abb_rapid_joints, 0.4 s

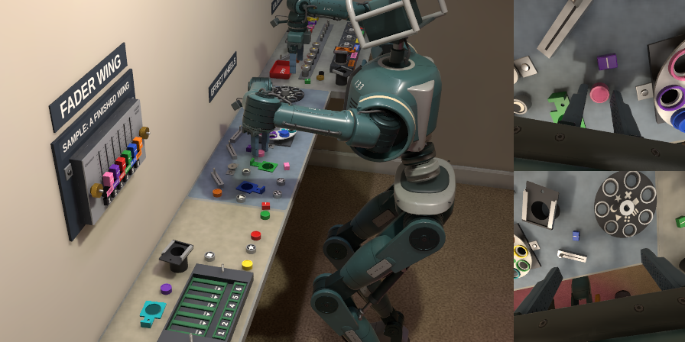R joints 122 73 -100 114 -73 105 -136, 369 -337 1018, 0 0 -100, -2 -100 0, 110. L joints 104 21 -106 105 -80 76 -130, 408 41 880, 0 1 -100, -51 -86 0, 32. Torso joints 313. Base. Camera 6 1742 1885, 20 -83 -53, -97 -23 0
T_ROB_R: MoveAbsJ [121.8,73.1,-99.7,114.4,-72.6,104.8,-135.9], vmax, fine, tool0;
T_ROB_R: g_MoveTo 110.0;
T_ROB_L: MoveAbsJ [104.5,21.3,-106.4,104.6,-79.5,76.4,-130.4], vmax, fine, tool0;
T_ROB_L: g_MoveTo 32.3;
Set_torso [312.9];
Set_base [0.0,0.0,0.0];

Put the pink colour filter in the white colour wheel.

T_ROB_L: MoveAbsJ [104.5,21.3,-106.5,104.6,-79.6,76.3,-130.3], vmax, fine, tool0;
T_ROB_L: g_MoveTo 15.3;
Set_base [-0.1,0.0,0.0];
